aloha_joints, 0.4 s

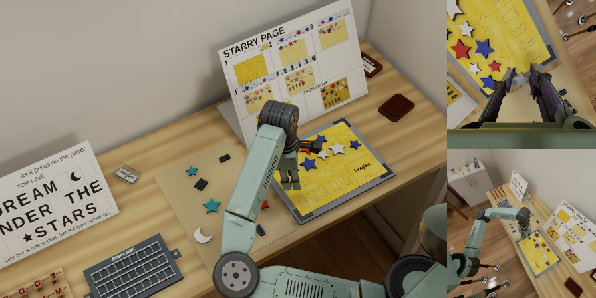R joints -46 95 69 108 69 105 68, 648 -85 929, -11 -11 -99, -71 71 -1, 32. Torso joints 587. Base. Camera 112 531 2147, 48 -36 -80, -65 -76 -5
[-0.806, 1.666, 1.202, 1.883, 1.209, 1.827, 1.183, 0.27, 0.587, 0.000, 0.000, 0.000]

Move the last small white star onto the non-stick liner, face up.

[-0.940, 1.614, 1.156, 1.826, 1.112, 1.821, 1.087, 0.25, 0.587, 0.000, 0.000, 0.000]
